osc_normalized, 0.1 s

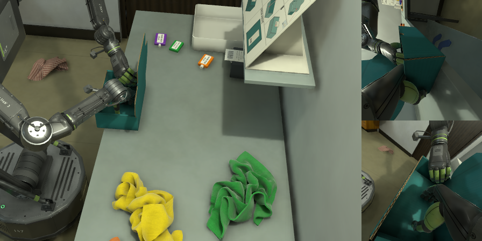R 486 -45 823, 0 -2 -100, 7 100 -2, 67, tips 15 6 124, 21 88 125, 4 88 125, -13 89 121, -27 88 109. L 518 109 830, 73 2 -69, -1 100 1, 5, tips 14 -36 123, 20 -56 123, 4 -56 126, -13 -56 121, -28 -57 109. Base. Camera 746 -1184 2028, -2 68 -74, 100 7 4

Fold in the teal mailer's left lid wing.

[0.051, 0.003, -0.002, 0.000, 0.000, 0.000, -0.41, 0.000, 0.000, 0.000, 0.000, 0.000, 0.000, 0.000, 0.000, 0.000, 0.000, 0.000, 0.000, 0.000, 0.000, 0.000, 0.051, 0.003, 0.002, 0.000, 0.000, 0.000, 1.00, 0.000, 0.000, 0.000, 0.000, 0.000, 0.000, 0.000, 0.000, 0.000, 0.000, 0.000, 0.000, 0.000, 0.000, 0.000, 0.000, 0.000, 0.000]
